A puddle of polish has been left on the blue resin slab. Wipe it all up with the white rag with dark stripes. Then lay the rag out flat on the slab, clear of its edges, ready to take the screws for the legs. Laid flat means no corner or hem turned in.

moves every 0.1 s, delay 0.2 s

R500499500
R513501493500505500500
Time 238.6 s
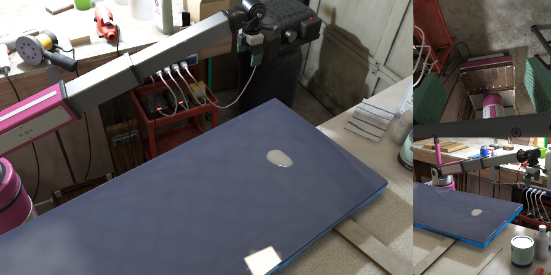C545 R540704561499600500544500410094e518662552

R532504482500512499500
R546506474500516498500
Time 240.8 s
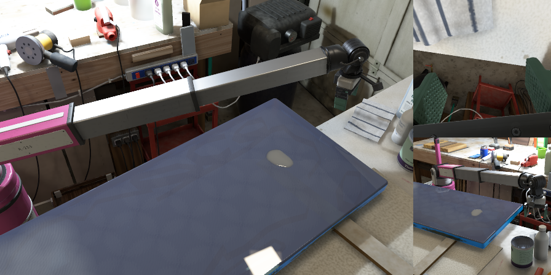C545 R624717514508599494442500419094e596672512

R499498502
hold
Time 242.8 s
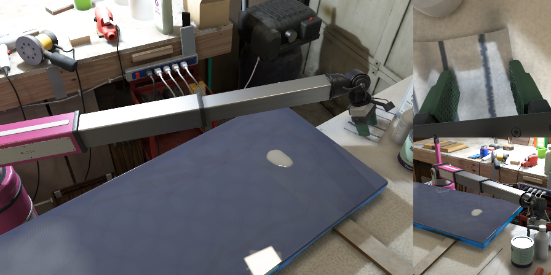C545 R647739500538588471439500421061e604698511

R500501500500500500490
R500501500500500500490
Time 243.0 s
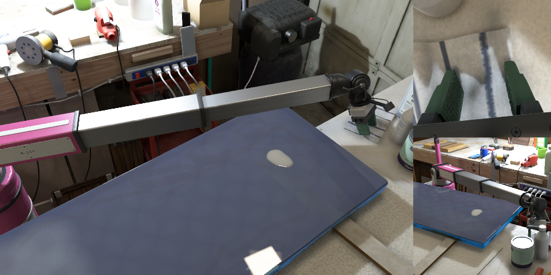C545 R647739500538588471439500421051e604698511

R500501500500500500494
hold
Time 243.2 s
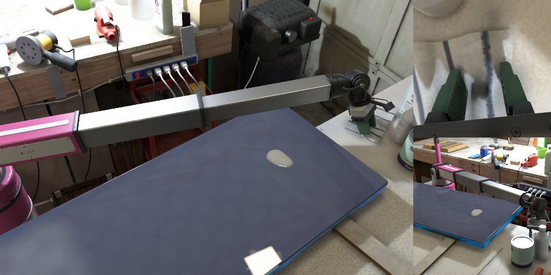C545 R647739500539588471439500421041e604698511

hold
R500501500500500500497
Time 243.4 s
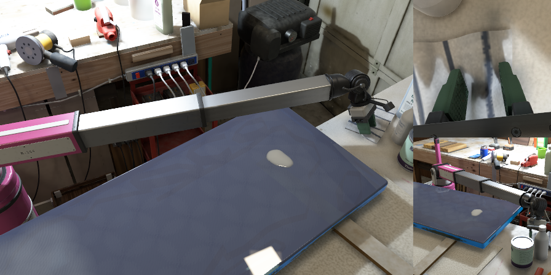C545 R647739500539588471439500421035e604698511

hold
hold
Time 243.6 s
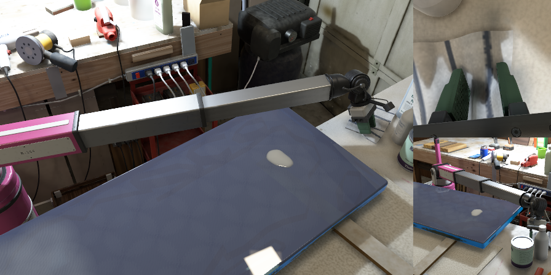C545 R647739500539588471439500421032e604698511

R500501500500500500490
hold
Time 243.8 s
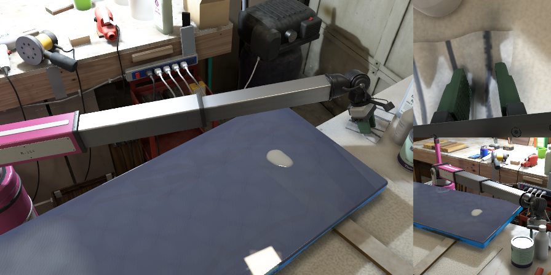C545 R647739500539588471439500421032e604698510

R500501500500500500497
hold
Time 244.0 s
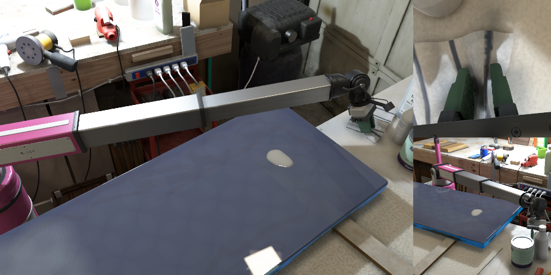C545 R647739500539588471439500421022e604698510

R500501500500500500490
hold
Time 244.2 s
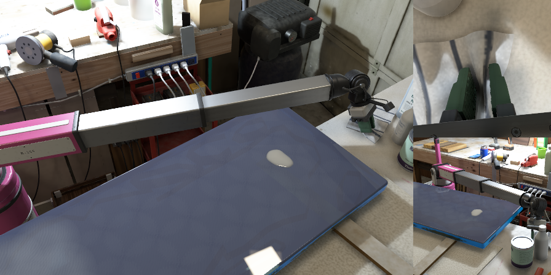C545 R647739500539588471439500421019e604698510

hold
hold
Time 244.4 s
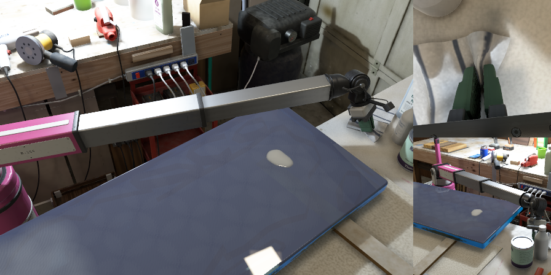C545 R647739500539588471439501421009e604698510

hold
R496490496
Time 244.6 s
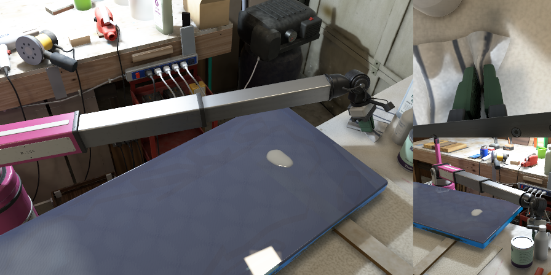C545 R647739500539588471439501421009e604698510

R492478491
R487472486
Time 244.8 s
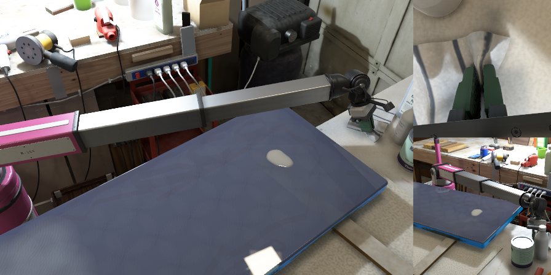C545 R647739500539588471439501421009e604698510

R483473484
R476472480
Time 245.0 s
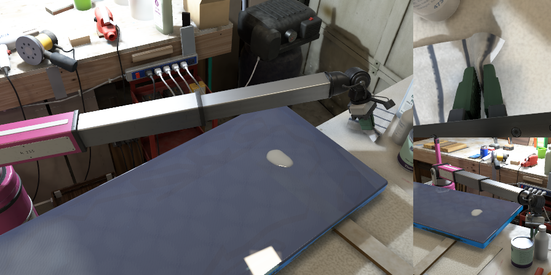C545 R645734498539588471439501421008e602694509

R470472477
R466476476
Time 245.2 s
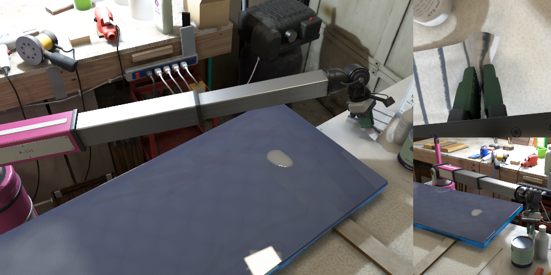C545 R641728494539588471439501420008e599689505

R463479477499501500500
R461485478500504500500
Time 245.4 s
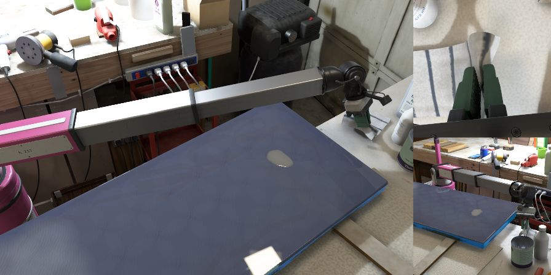C545 R634722488539588471439501420008e593684501

R459491478500508500500
R456496479500510500500
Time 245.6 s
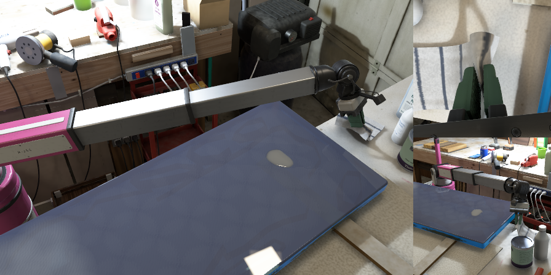C545 R626718484538587470439500421008e585680496

R454499481500510500500
R454500481500509500500
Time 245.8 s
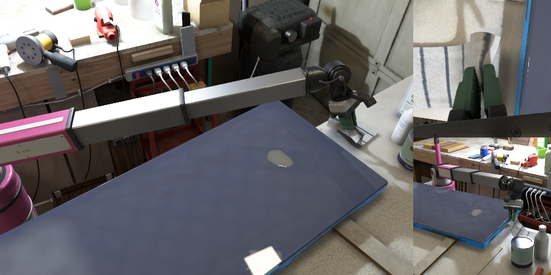C545 R620717480537587469435501424008e577678492

R454500480500509501500
R454500480500509501500
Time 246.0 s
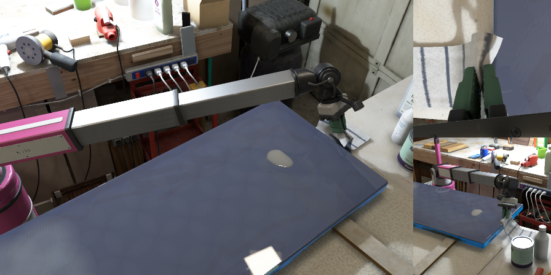C545 R608717474534587466428501430008e569679490

R454500480500510500500
R454501480499510500500
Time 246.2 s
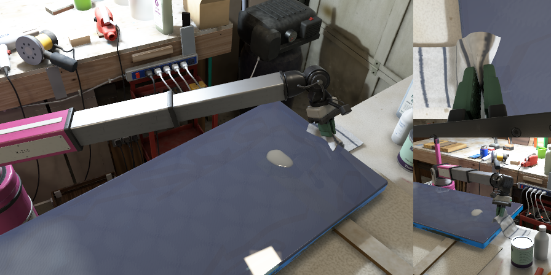C545 R598717470531588464424500435008e560679486

R457501482499509500500
R473500489500505500500
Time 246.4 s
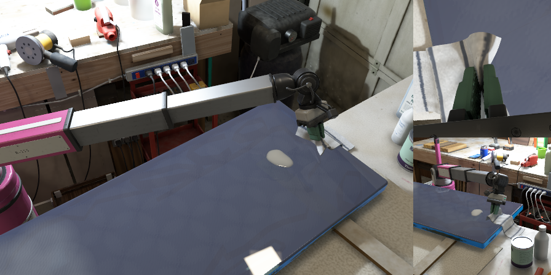C545 R588718466529588461419501441008e552679483

hold
R500499500
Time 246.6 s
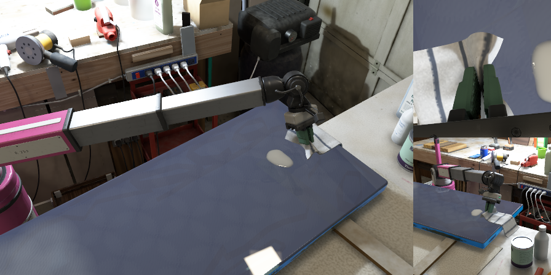C545 R581718462527587459417500445008e543680481

hold
hold
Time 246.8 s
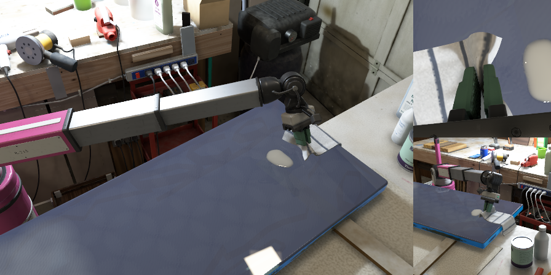C545 R579718461527587459416501446008e541680480

R500499501
hold
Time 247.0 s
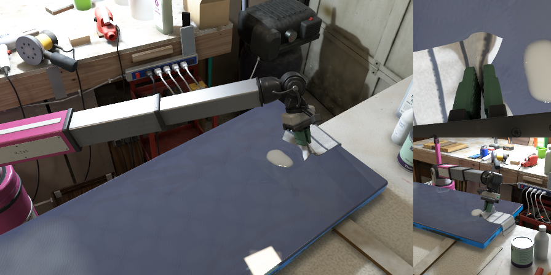C545 R579718461527587459416500446008e541680480

hold
hold
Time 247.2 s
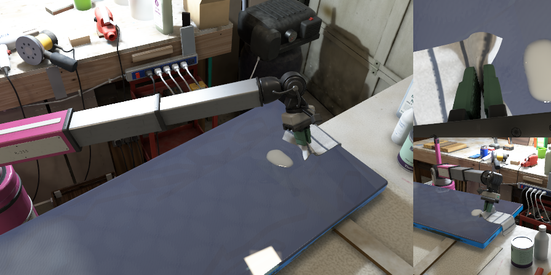C545 R579718461526587459416500446008e541680480

hold
R490500493
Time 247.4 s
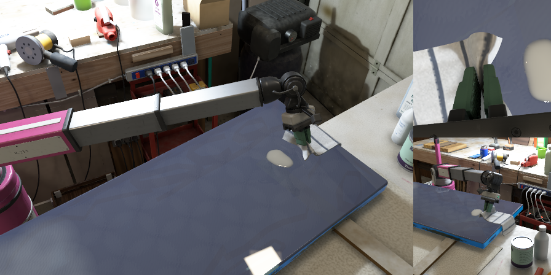C545 R579718461526587459416500446008e541680480

R479501486
R475501483
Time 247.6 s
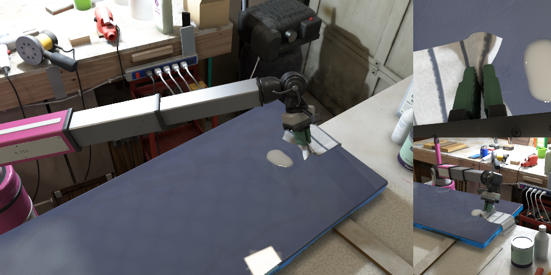C545 R579718461526587459416500446008e541680480

R477501484
R478501483
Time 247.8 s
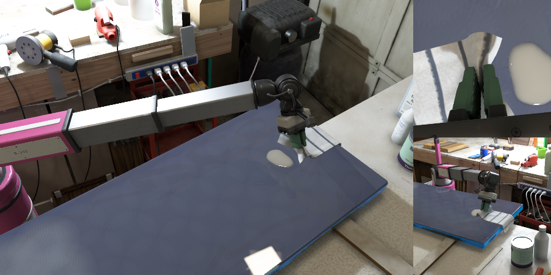C545 R575718458526587459416500446008e537680477

R479500483
R481499483
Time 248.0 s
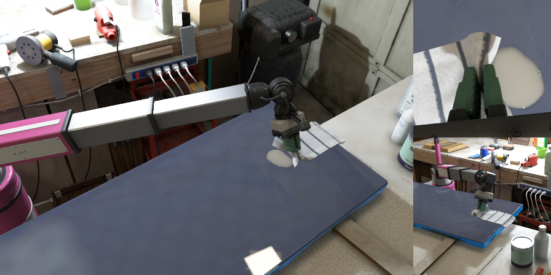C545 R569719454527587459416500446008e532681474

R482499483
R483499483
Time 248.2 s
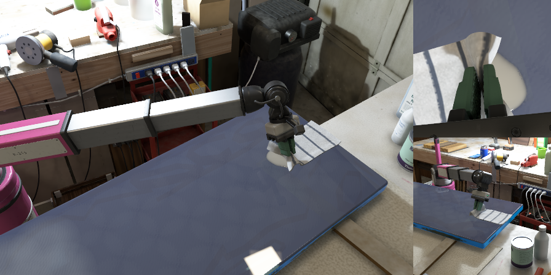C545 R565719451527587460416500446008e528681470

R483499484
R483499485
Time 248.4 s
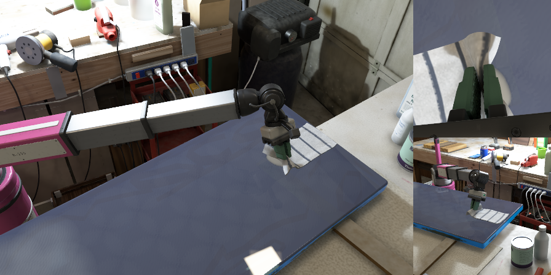C545 R561719446527588460416500446008e524681467

R482499486
R482500488
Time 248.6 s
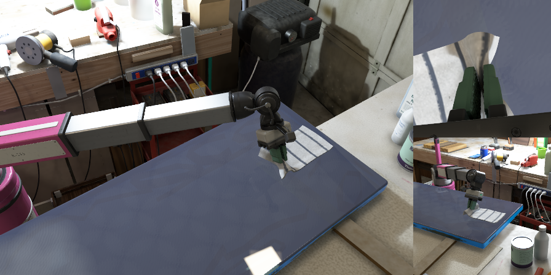C545 R557719443527588460416500446008e520681464

R481500489
R479499491
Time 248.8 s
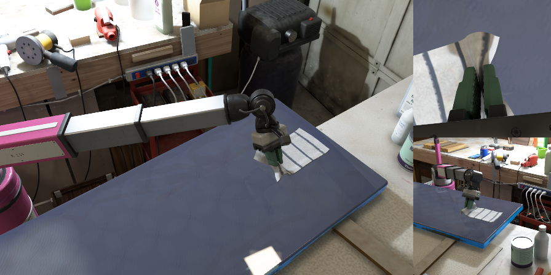C545 R553719440527587460416500446008e517681461

R478499493
R478499494
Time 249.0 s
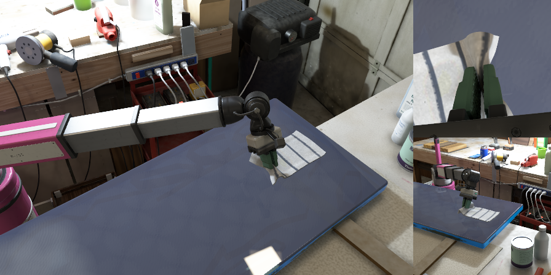C545 R549719438527587459416500446008e513682459

R479499493
R480499491
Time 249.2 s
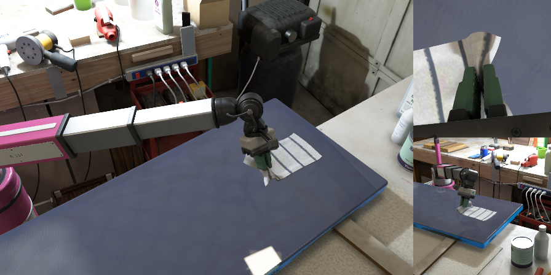C545 R546719436527587460416500446008e508682457

R481500489
R482499487
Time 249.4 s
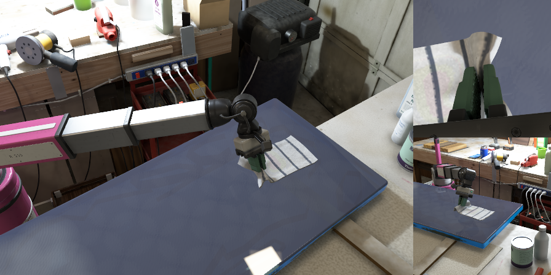C545 R540719434527587460416500446008e504682456

R483499486
R485499485
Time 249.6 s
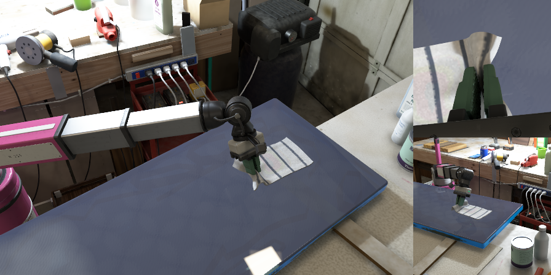C545 R536719432527587460416500446008e500682453

R486499483
R485499482
